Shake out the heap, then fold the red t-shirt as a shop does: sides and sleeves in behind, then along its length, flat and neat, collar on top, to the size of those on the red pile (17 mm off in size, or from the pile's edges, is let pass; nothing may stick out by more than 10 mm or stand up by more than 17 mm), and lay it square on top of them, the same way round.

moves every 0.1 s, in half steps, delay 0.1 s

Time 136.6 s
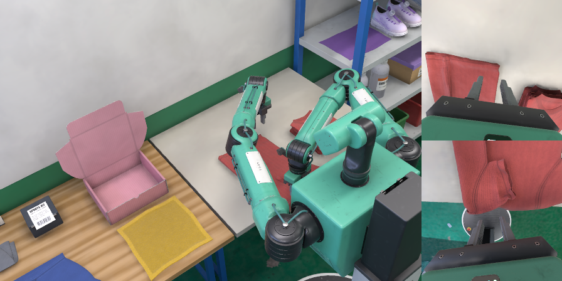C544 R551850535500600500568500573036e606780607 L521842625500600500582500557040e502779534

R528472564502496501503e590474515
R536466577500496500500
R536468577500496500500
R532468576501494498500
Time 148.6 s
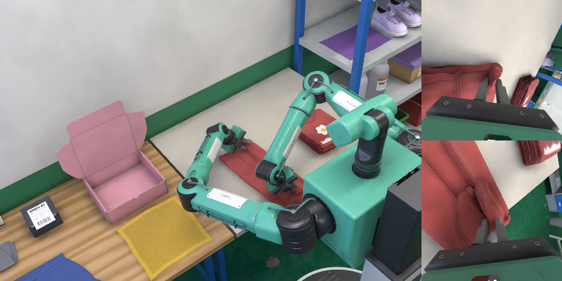C544 R549858548547582533581445522018e576770593 L508860613555574539558433547019e458805502

R512492501 L507492505
L505494503
R501498498 L503496500
R495496494 L495496494
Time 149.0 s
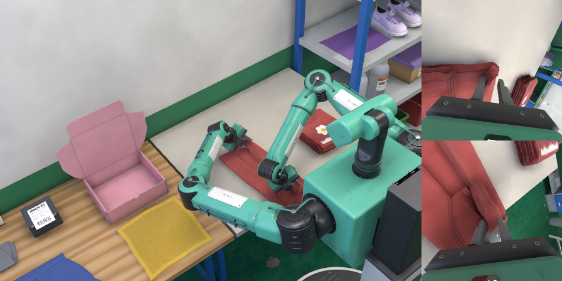C544 R551857548547582533581445522028e577769594 L509858614555574539557433547028e459804503

R488494489 L486492488
R485492487 L483492486
R483492486 L486492485
R485492487 L486492485e493496490
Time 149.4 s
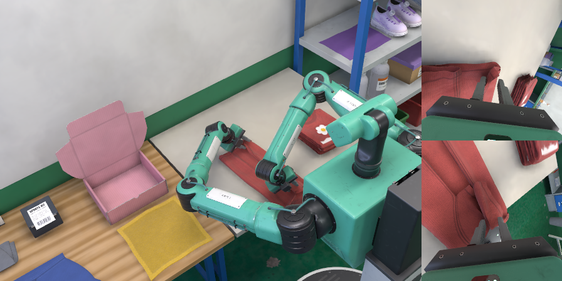C544 R549856546547582533581445522028e575769592 L507857613555574539557433547028e457804500

R486490488 L485488487e491488491
R488470489 L488470489
R490450490e500468493 L490450490
R491440491e498438482 L491438491
